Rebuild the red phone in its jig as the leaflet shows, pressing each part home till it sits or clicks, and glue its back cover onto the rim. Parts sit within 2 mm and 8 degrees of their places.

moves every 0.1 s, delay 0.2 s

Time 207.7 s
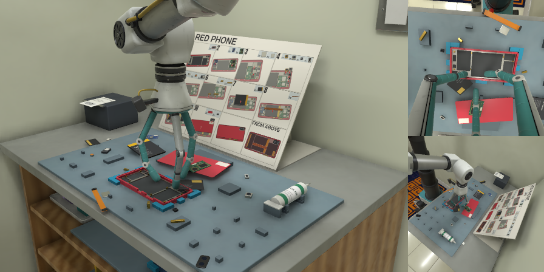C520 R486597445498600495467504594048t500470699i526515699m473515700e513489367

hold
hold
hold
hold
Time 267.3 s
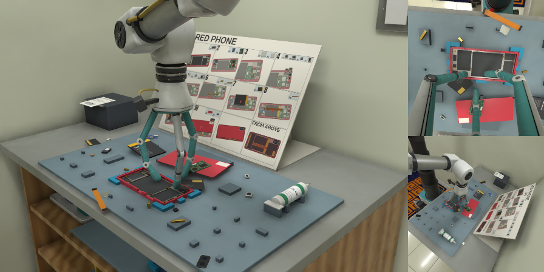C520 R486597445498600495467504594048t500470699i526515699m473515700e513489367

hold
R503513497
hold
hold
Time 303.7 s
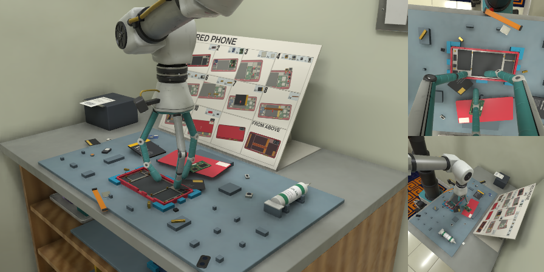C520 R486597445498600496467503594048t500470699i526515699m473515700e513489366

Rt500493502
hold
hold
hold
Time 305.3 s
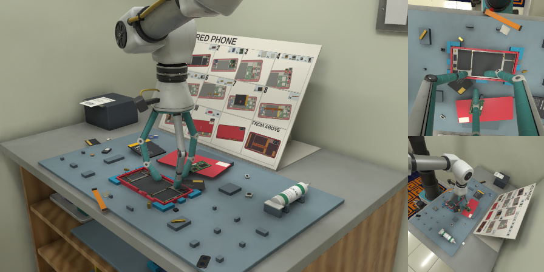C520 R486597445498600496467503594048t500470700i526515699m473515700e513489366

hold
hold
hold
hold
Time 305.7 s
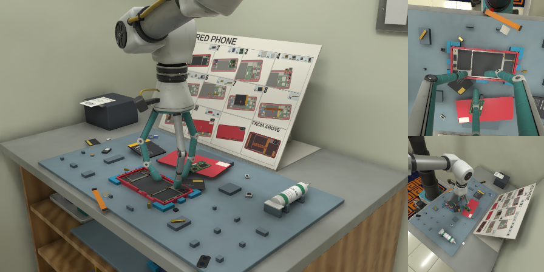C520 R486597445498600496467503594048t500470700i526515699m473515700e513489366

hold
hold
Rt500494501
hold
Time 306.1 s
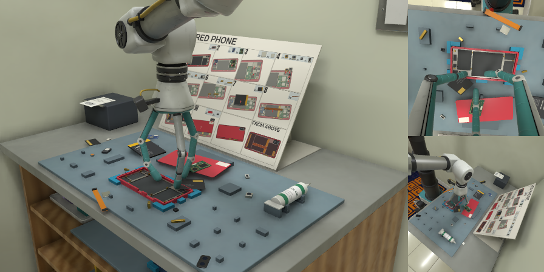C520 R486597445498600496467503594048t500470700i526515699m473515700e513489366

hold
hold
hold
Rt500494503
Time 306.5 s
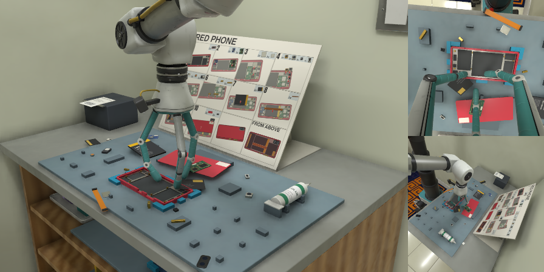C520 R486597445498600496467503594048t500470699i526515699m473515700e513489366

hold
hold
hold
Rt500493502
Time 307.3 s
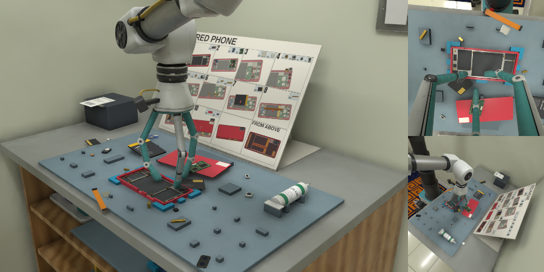C520 R486597445498600496467503594048t500470699i526515699m473515700e513489366

hold
hold
R503509497
hold
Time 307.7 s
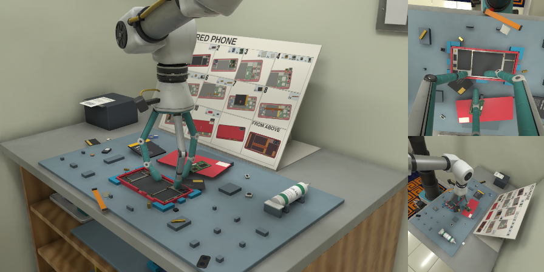C520 R486597445497600496467503594048t500470699i526515699m473515700e513489366

hold
hold
hold
hold
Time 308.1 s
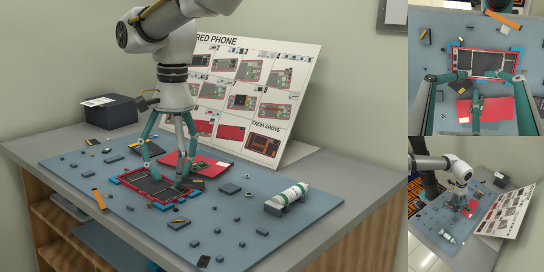C520 R486597445497600496467503594048t500470699i526515699m473515700e513489366

hold
Rt500493503
hold
hold
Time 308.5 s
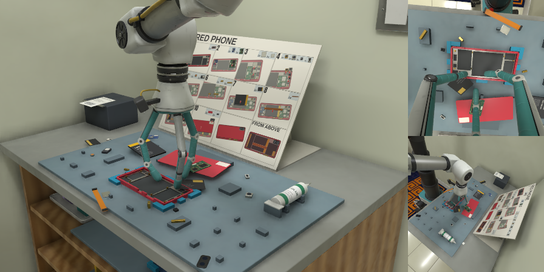C520 R486597445497600496467503594048t500470699i526515699m473515700e513489366

R503510498t500493502
hold
hold
hold
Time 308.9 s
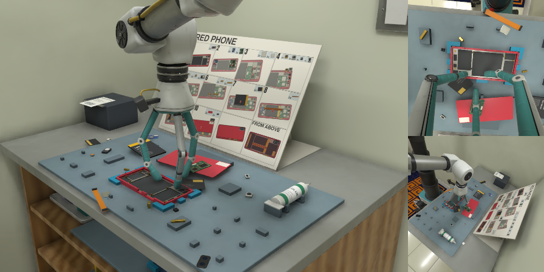C520 R486597445497600496467503594048t500470700i526515699m473515700e513488366

hold
hold
hold
hold
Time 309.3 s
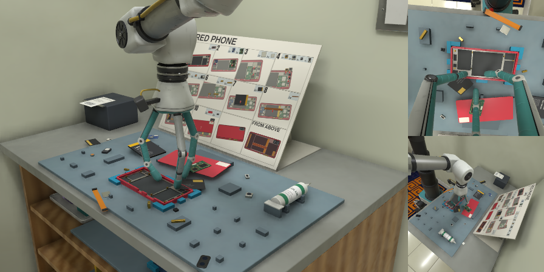C520 R486597445497600496467503594048t500470700i526515699m473515700e513489366

hold
hold
Rt500493501
hold
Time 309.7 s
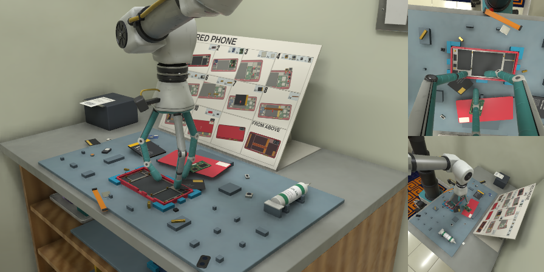C520 R486597445497600496467503594048t500470700i526515699m473515700e513489366

hold
hold
hold
hold
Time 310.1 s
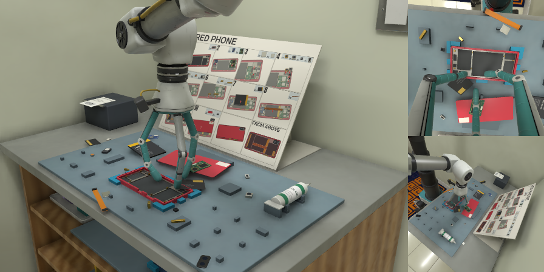C520 R486597445497600496467503594048t500470699i526515699m473515700e513489366

Rt500494503
hold
hold
hold
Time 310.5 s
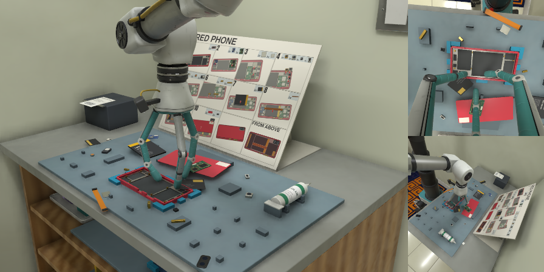C520 R487597445497600496467503594048t500470699i526515699m473515700e513489366

hold
hold
hold
Rt500493502
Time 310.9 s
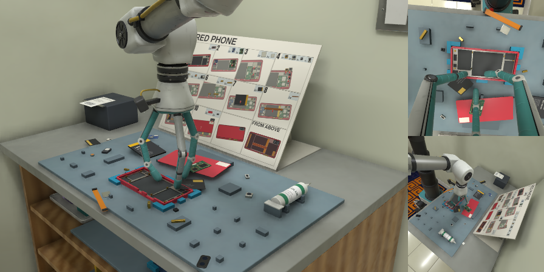C520 R487597445497600496467503594048t500470700i526515699m473515700e513489366

hold
hold
hold
hold
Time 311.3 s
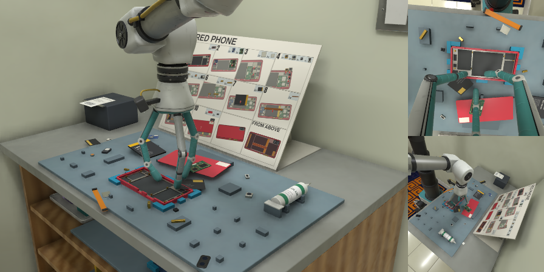C520 R487597445497600496467503594048t500470699i526515699m473515700e513489366

hold
hold
hold
hold
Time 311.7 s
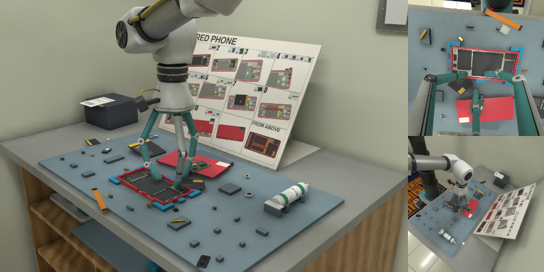C520 R487597445497600496467503594048t500470699i526515699m473515700e513489366

hold
hold
hold
hold
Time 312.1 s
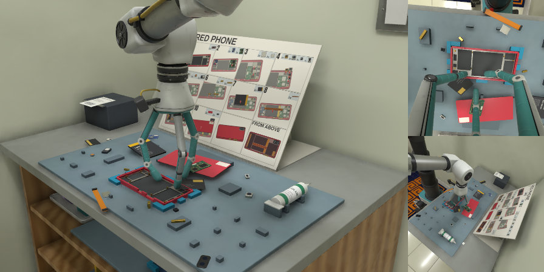C520 R487597445497600496467503594048t500470699i526515699m473515700e513489366

hold
hold
hold
hold
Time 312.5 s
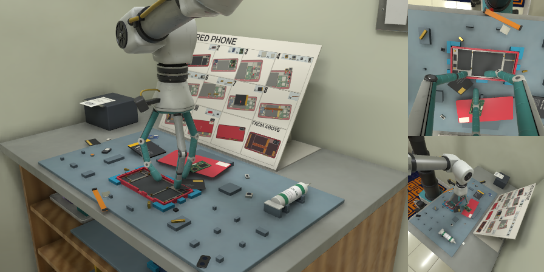C520 R487597445497600496467503594048t500470699i526515699m473515700e513489366

hold
hold
hold
hold
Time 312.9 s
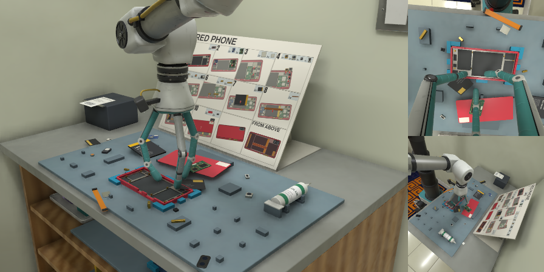C520 R487597445497600496467503594048t500470699i526515699m473515700e513489366

hold
hold
hold
Rt500494502
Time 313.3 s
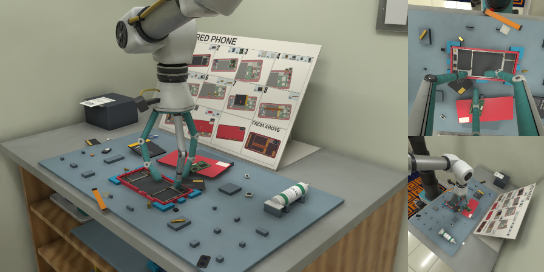C520 R487597445497600496467503594048t500470699i526515699m473515700e513489366

hold
hold
hold
hold
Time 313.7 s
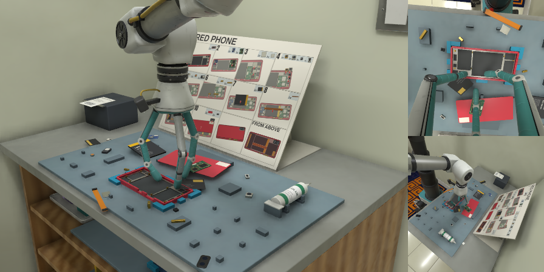C520 R487597445497600496467503594048t500470699i526515699m473515700e513489366

hold
hold
hold
hold
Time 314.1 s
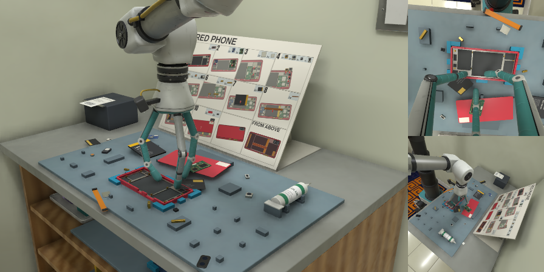C520 R487597445497600496467503594048t500470699i526515699m473515700e513489366

hold
hold
hold
hold
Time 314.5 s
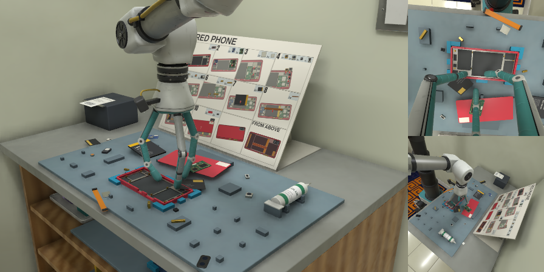C520 R487597445497600496467503594048t500470699i526515699m473515700e513489366

hold
hold
hold
hold
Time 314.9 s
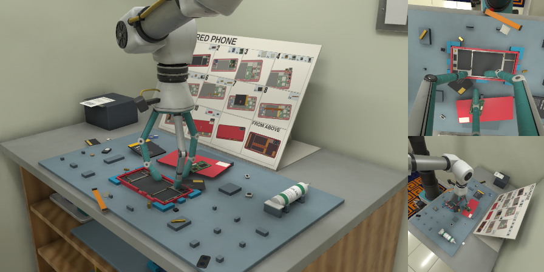C520 R487597445497600496467503594048t500470699i526515699m473515700e513489366

hold
hold
hold
hold
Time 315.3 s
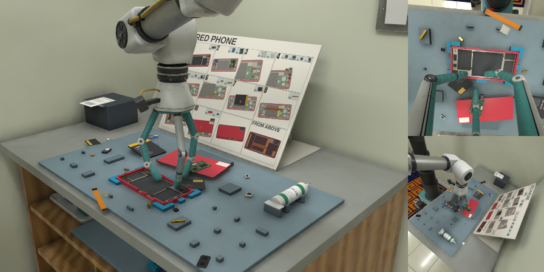C520 R487597445497600496467503594048t500470699i526515699m473515700e513489366

hold
hold
hold
hold
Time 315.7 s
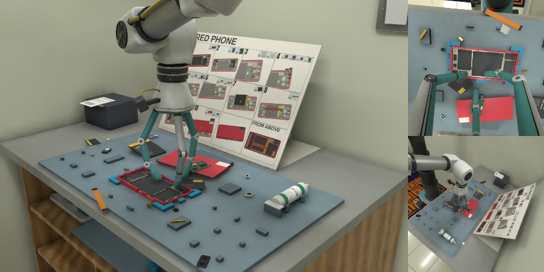C520 R487597445497600496467503594048t500470699i526515699m473515700e513489366

hold
hold
hold
hold
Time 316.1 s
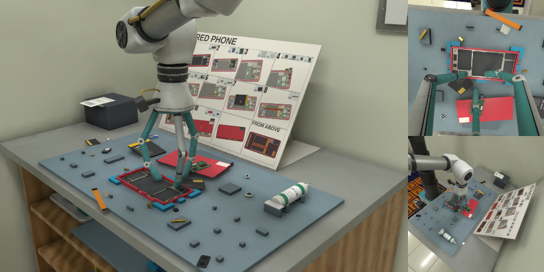C520 R487597445497600496467503594048t500470699i526515699m473515700e513489366

hold
hold
hold
hold
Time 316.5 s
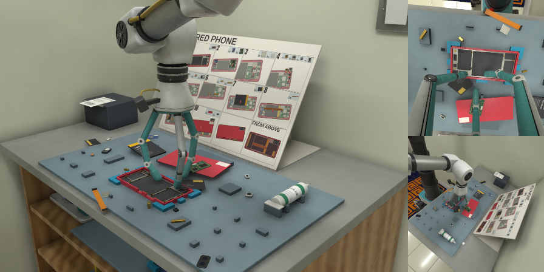C520 R487597445497600496467503594048t500470699i526515699m473515700e513489366

hold
hold
hold
hold
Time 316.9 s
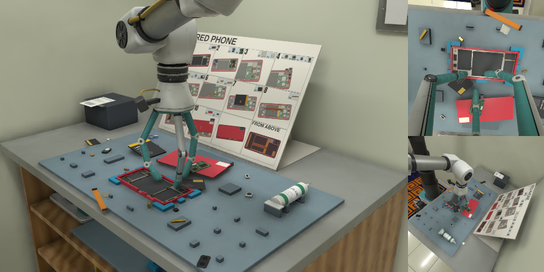C520 R487597445497600496467503594048t500470699i526515699m473515700e513489366

hold
hold
hold
hold
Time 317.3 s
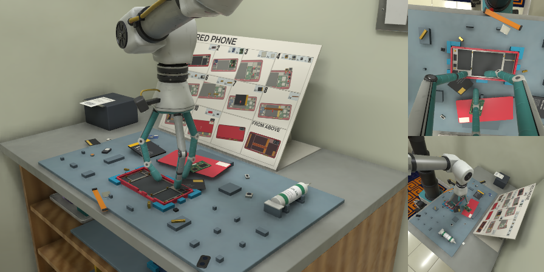C520 R487597445497600496467503594048t500470699i526515699m473515700e513489366

hold
hold
hold
hold
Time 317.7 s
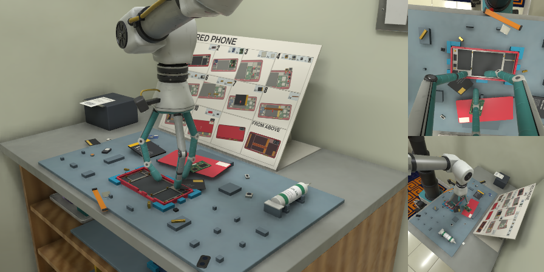C520 R487597445497600496467503594048t500470699i526515699m473515700e513489366

hold
hold
hold
hold
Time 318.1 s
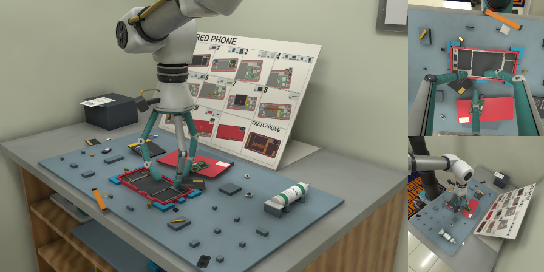C520 R487597445497600496467503594048t500470699i526515699m473515700e513489366

hold
hold
hold
hold
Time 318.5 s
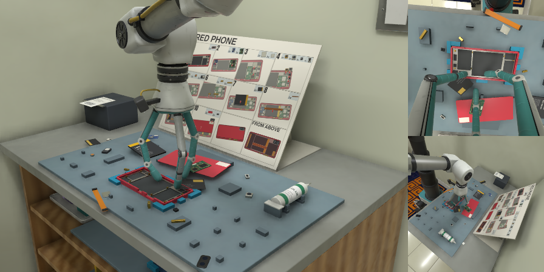C520 R487597445497600496467503594048t500470699i526515699m473515700e513489366

hold
hold
hold
hold
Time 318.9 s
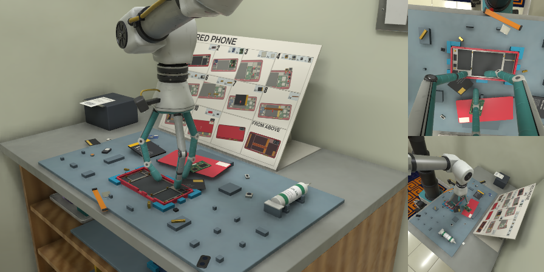C520 R487597445497600496467503594048t500470699i526515699m473515700e513489366

hold
hold
hold
hold
